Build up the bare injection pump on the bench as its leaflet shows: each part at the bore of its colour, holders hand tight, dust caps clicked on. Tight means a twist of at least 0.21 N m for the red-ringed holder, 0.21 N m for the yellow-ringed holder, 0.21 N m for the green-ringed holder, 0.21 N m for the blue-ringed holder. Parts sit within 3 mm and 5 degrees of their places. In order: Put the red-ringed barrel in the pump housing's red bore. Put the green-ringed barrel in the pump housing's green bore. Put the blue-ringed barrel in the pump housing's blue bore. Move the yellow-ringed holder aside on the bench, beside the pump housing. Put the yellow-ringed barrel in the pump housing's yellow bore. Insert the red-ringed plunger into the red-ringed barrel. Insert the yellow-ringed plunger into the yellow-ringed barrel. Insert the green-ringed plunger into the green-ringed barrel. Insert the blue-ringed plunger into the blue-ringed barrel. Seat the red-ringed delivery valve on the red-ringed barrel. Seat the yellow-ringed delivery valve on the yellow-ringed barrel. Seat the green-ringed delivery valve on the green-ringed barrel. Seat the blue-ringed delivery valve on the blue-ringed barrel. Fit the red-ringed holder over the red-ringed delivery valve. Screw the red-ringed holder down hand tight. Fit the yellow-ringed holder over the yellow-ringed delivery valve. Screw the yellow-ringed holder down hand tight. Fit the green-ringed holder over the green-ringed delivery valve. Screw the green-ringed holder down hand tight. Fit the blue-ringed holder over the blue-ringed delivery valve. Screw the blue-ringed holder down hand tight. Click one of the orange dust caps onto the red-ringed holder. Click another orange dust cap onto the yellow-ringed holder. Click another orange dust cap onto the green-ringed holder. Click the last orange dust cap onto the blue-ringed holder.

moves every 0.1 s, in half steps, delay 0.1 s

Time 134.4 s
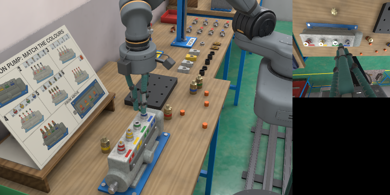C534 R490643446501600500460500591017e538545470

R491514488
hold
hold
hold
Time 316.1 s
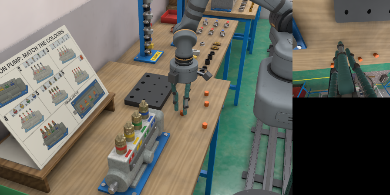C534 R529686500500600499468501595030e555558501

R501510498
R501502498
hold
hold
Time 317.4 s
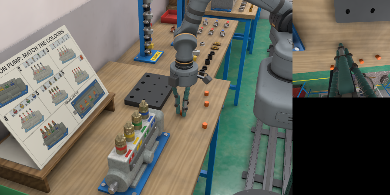C534 R529687500500600499468500595017e554559501

hold
R499472497
R496442492
R490418480
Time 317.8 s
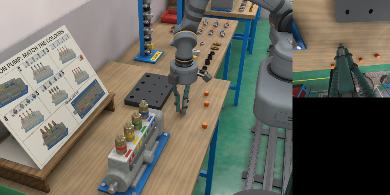C534 R528681499500600499468500595017e557555500

R482410468
R474410455
R466414446
R464420440
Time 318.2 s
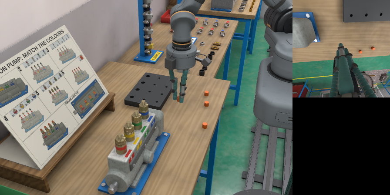C534 R524664492499600500468500595017e562546498

R461424435
R457430430e491490471
R454436426e485496469
R451442421e474500465
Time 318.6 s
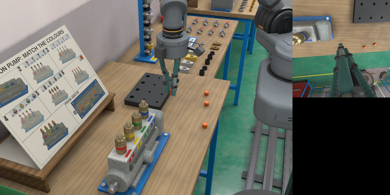C534 R515648478500600500468500595017e563540492

R451448417
R448456414
R446462413
R447470411
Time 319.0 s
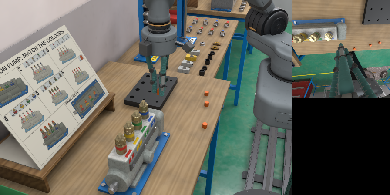C534 R503636458500600500468500595017e553541481

R445478409
R444486408
R442494405
R442502405
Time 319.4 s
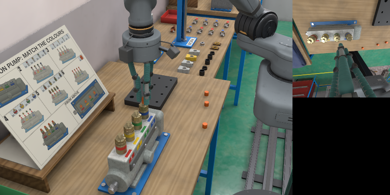C534 R491632439501600500468500595017e540546468

R445508409
R451512421
R458514432
R467512448e469534457
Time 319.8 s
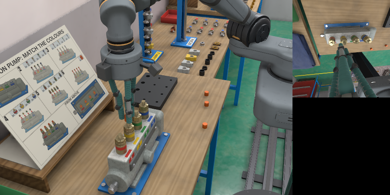C534 R480635422501600500468500595017e529554454

R477510464
R490506481
R496502494
hold
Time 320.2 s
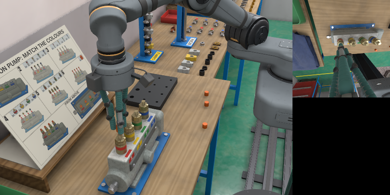C534 R477636417500600500468500595017e526557449

hold
R500508500
R500516500
R500518500
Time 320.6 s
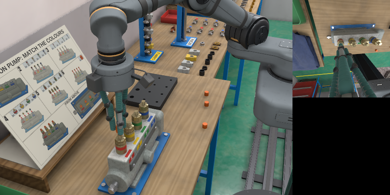C534 R477638417500600500468500595017e526558450

R500516500
R500516500
R499518502
R500518500
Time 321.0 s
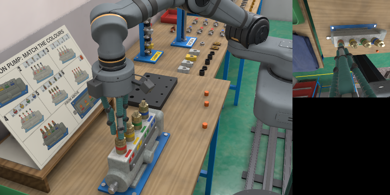C534 R477641417500600500468500595017e525559450

R500516500
R500512500
hold
hold
R499506502
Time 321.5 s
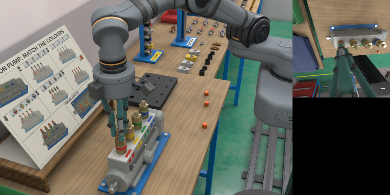C534 R477642417500600499468500595017e525560450

R499500502
R499498502
hold
hold
R500498500502500501514
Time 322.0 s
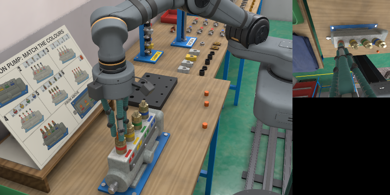C534 R477642417500600499468501595017e525560450

R500498500502500501511
R500498500
hold
R500500500
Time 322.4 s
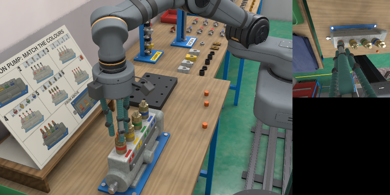C534 R477642417500600500468500595028e525560449

hold
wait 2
R503476503
R508454507500500500503
R529456527500500500503
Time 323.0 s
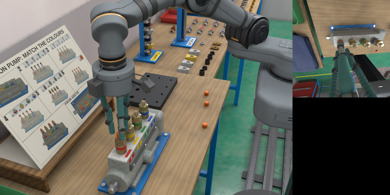C534 R477638417500600500468500595028e526559450

R553474548
R568496565
R575512571
R577524570
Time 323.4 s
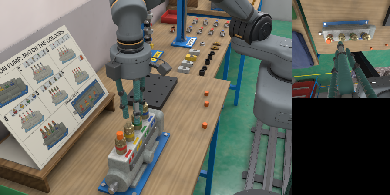C534 R489635428499600500468500595031e535550459

R577530570
R577534570e562482552
R575536569e563486550
R573536568
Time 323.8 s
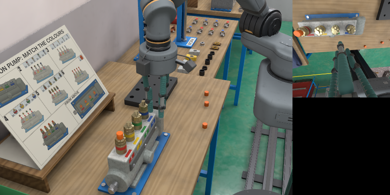C534 R506641442499600500468500595031e550545471

R573540568
R572542566
R572544566
R572544566
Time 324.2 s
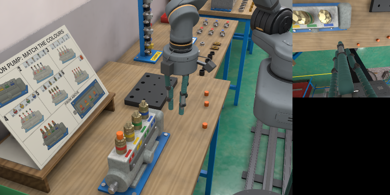C534 R524652458499600500468500595031e565541481

R570546565
R568548565
R565548561
R558544552e521508514
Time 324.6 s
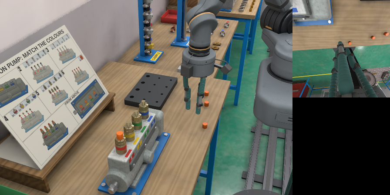C534 R539662472499600500468500595031e572540486

R546538544e513512511
R534530531
R522522521
R511512510
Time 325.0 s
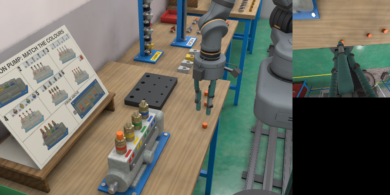C534 R547669479500600500468500595031e574542488

hold
hold
R500500500
R500504500
R500526500
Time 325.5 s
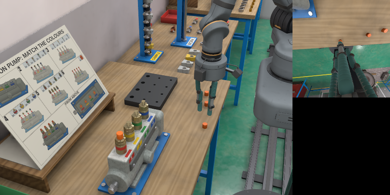C534 R547669480500600500468500595031e574543488

R500548500e458528487
R499558502e454538486
R499558502
R500550500500500500500
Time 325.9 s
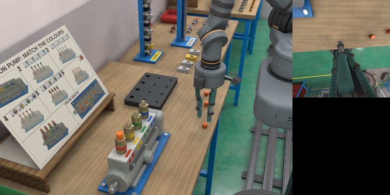C534 R547678480500600500468500595031e567548486

R500538500
R498522499
R500510500
R502504501
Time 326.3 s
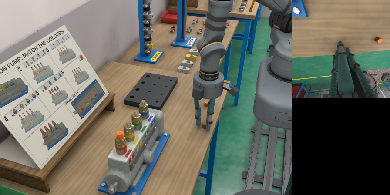C534 R547687480501600500468500595031e561555484

hold
R500500500
R498500499500500500479
hold
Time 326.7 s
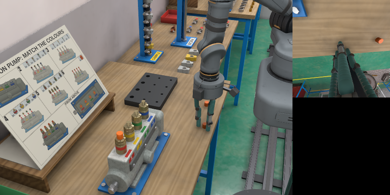C534 R548687480501600500468500595031e561556484

R500500500
hold
hold
hold
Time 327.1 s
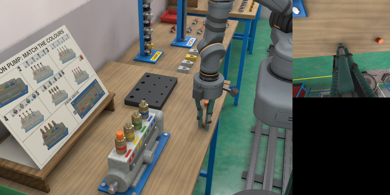C534 R547687480501600500468500595017e561556484

R500500500500500500492
hold
hold
hold
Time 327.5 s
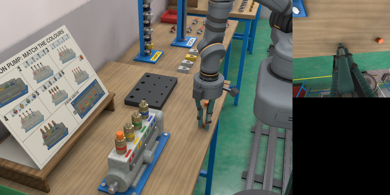C534 R548687480501600500468500595017e561556484

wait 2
R493472495
R485442488
R471424475
R454420462
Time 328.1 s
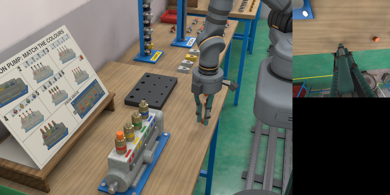C534 R544677477500600500468500595017e565548485

R440420453
R435424449
R434428447
R433432444
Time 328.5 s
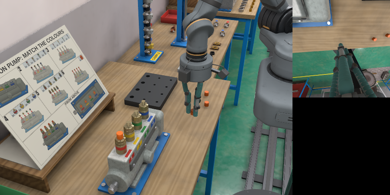C534 R531660467501600500468500595017e565541484

R429436443
R427438442
R426442440
R424446439
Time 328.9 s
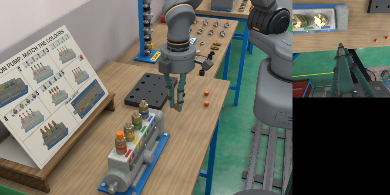C534 R517648457501600500468500595017e560540481

R421450436
R419456435e444522459
R417464435e438530453
R419472435
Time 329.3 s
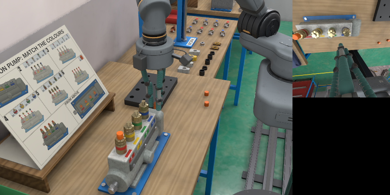C534 R498637442501600500468500595017e545545471

R426486440
R436498448
R450504461
R466508475
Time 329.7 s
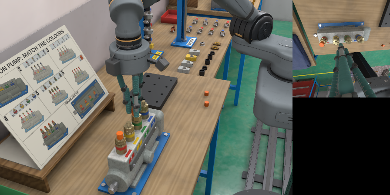C534 R484635431501600501468500595017e533551461

R483506488
hold
hold
R500500500
